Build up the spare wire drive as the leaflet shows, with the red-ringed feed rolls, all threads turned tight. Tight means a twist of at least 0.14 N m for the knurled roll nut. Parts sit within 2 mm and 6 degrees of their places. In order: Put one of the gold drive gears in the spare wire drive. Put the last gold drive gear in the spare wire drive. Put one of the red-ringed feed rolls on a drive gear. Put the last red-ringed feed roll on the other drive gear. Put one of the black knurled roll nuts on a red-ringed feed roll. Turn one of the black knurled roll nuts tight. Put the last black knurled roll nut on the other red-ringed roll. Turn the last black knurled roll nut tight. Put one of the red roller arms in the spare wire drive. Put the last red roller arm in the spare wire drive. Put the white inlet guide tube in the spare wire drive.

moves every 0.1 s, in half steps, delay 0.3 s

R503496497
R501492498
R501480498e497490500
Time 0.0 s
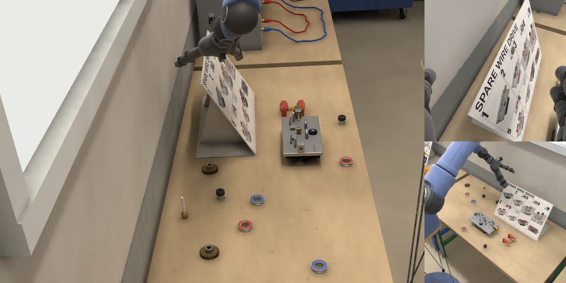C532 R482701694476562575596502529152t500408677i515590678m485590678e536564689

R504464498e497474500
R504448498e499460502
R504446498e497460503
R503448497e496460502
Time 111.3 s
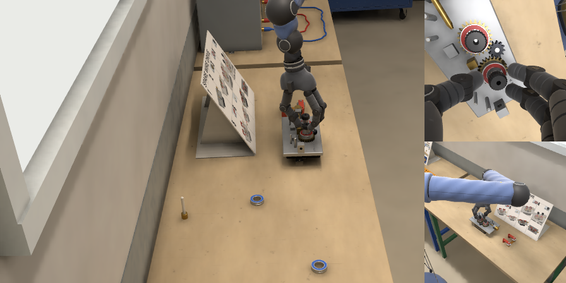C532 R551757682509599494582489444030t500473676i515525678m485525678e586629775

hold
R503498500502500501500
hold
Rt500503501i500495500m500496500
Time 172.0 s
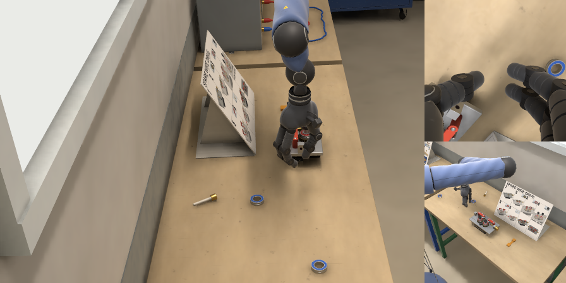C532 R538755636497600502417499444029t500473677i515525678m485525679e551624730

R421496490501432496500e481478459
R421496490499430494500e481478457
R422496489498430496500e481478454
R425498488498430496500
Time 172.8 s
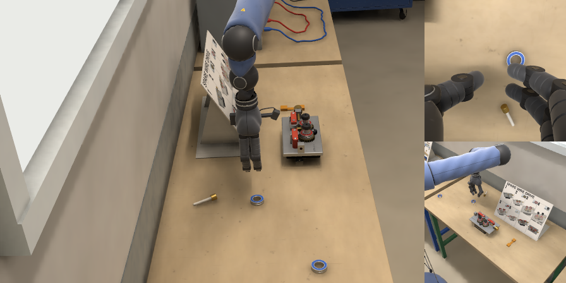C532 R504755633505600502502502400029t500473677i515525678m485525679e543615712

R431528491495440496500
R444534493497448497500
R461528494497462500500
R475518496499476502500
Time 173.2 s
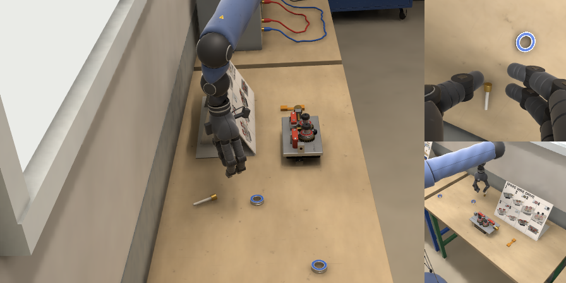C532 R488758631508600503550498413029t500473677i515525678m485525679e539614698

R491508498
hold
hold
R501506498
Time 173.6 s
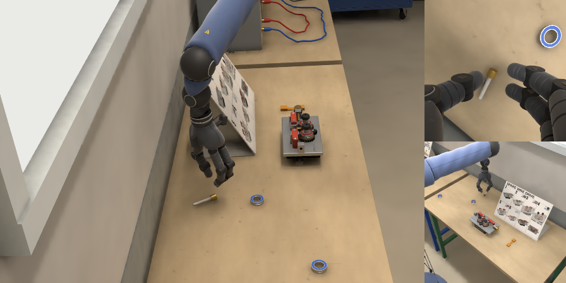C532 R480763630509600503568496427029t500473677i515525678m485525679e538617691

R501518498
R503532497
R504538498500500503500e501556498
R503538500
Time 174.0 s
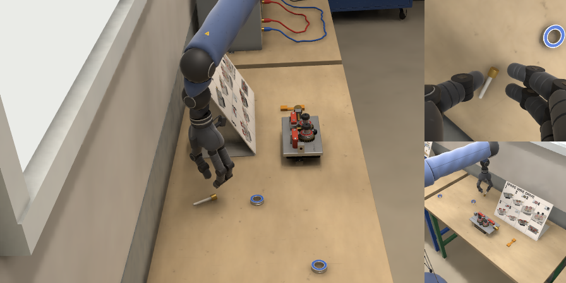C532 R479765630509600503569496428029t500473677i515525678m485525679e538618690

R504536501
R503528497
R504524495
R501514498
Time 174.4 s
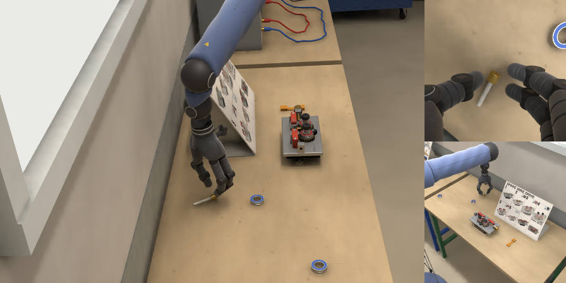C532 R479773630508600503569497428029t500473677i515525678m485525679e539627690

R501506498
R503502500
hold
hold
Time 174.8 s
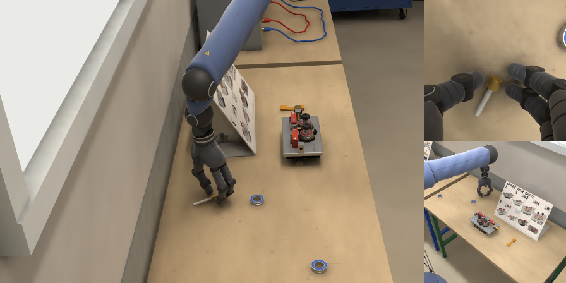C532 R480778630508600503569497428029t500473677i515525678m485525679e539630689

R504502498501502498500t500508500i500491500m500490499
R504504498t500501500i500499500m500498499
R505504497501502498500t500505499i500496499m500496499
R505506497t500508497i500494498m500494498
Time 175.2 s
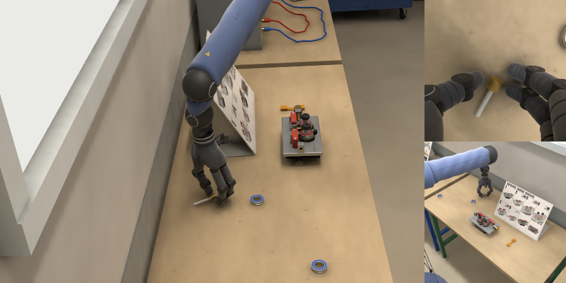C532 R480778630507600503569497428029t500474676i515525678m485525679e539630689

Rt500511497i500492498m500492498
hold
Ri500496499m500495499
Rt500504499i500497499m500494499
